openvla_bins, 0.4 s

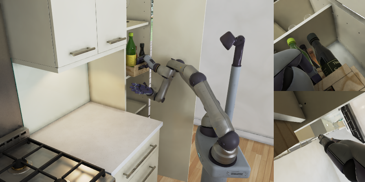R 54 -76 1805, 16 -65 -74, -75 41 -52, 34, tips 61 114 82, 34 159 105, 5 170 111, -22 161 106. L 14 -203 1907, -74 16 65, 32 93 15, 1, tips 16 -31 137, 22 -50 136, 5 -48 133, -11 -47 130. Camera 881, 1 -92 -39

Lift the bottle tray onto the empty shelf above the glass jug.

128 128 128 128 128 128 82 128 128 128 128 128 128 128 128 128 128 128 128 130 129 127 128 128 128 64 129 139 129 130 111 130 128 112 131 126 106 130
